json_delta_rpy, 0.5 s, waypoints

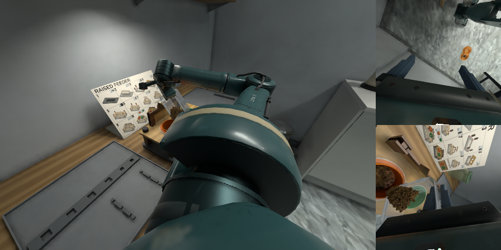R 349 -642 259, 37 -62 -69, 64 -37 68, 12. L 242 410 274, 1 0 -100, -98 -18 -1, 110. Base. Head -73 37. Camera 55 -83 538, 24 -76 -60, -95 -30 0

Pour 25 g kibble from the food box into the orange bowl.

{"right": {"position": {"x": -3.6, "y": -16.3, "z": -2.6}, "rotation": {"roll": 4.7, "pitch": -1.6, "yaw": -0.1}, "grip": 0.00}, "base": {"forward": -0.1, "left": -0.2, "turn_left": 0.0}}
